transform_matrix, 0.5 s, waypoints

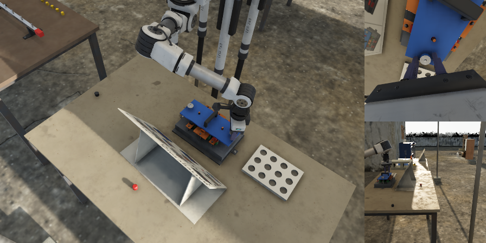R 476 461 915, 0 0 -100, -81 -58 0, 35. Base. Camera 1097 677 1839, -47 -35 -81, -64 77 3
matrix: 0.582 -0.813 0.001 0.476 -0.813 -0.582 0.004 0.461 -0.003 -0.003 -1.000 0.915; gripper: 0.035
base: 0.000 0.000 0.000

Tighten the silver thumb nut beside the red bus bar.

matrix: 1.000 -0.011 -0.003 0.476 -0.010 -1.000 0.003 0.461 -0.003 -0.003 -1.000 0.913
